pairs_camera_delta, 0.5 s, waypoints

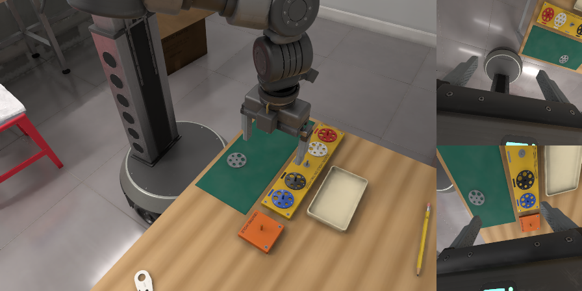R 110 0 673, 5 68 73, 81 41 -43, 110. L 231 -352 753, 4 67 74, -53 64 -55, 110. Camera 628, -4 -67 -74

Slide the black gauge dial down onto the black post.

R: position x=-2 y=-1 z=+0 rotation rx=+0.4 ry=-0.3 rz=+0.3 | L: position x=+2 y=+0 z=+0
